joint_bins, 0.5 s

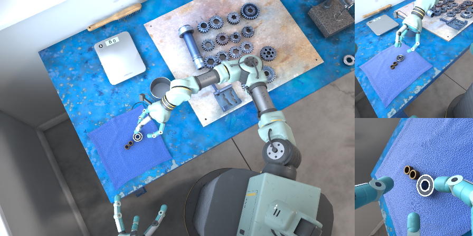R joints 50 63 -53 111 -106 52 -31, 541 -214 60, 48 65 -59, -35 -48 -81, 58, tips 0 -37 146, 32 18 146, -32 18 147. L joints 61 37 -22 120 -106 96 -105, 437 74 279, 12 -89 -44, -89 -29 34, 142, tips 0 82 147, 71 -41 147, -71 -41 147. Torso joints 350. Camera 336 17 1327, 6 -24 -97, -96 -28 1

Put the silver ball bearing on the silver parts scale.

129 116 124 121 118 127 132 103 128 128 128 128 128 128 128 128 128 128 128 128 128 128 128 128 255 128 128 128 128 128 128 128 128 128 128
